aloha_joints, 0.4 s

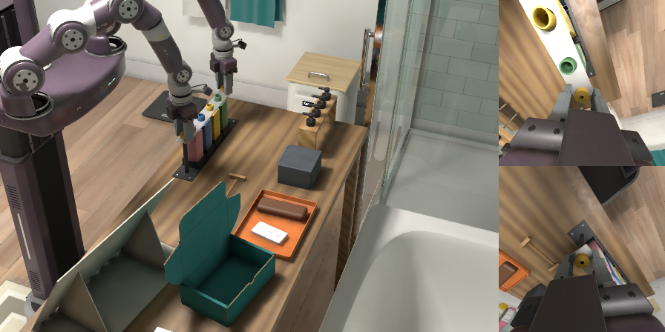R joints -48 58 1 98 -1 22 167, 362 145 971, 1 0 -100, -89 46 -1, 39. L joints 41 28 50 79 1 23 -165, 358 452 970, 1 0 -100, -84 55 -1, 39. Torso joints 870. Base. Camera 1219 -1355 2145, -31 73 -60, 92 39 0
[0.722, 0.483, 0.865, 1.378, 0.012, 0.396, -2.881, 0.41, -0.841, 1.005, 0.016, 1.707, -0.021, 0.390, 2.906, 0.41, 0.870, 0.000, 0.000, 0.000]

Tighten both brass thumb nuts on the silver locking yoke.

[0.721, 0.478, 0.861, 1.387, 0.009, 0.392, -2.447, 0.41, -0.838, 0.997, 0.025, 1.702, -0.010, 0.395, 2.464, 0.41, 0.870, 0.000, 0.000, 0.000]
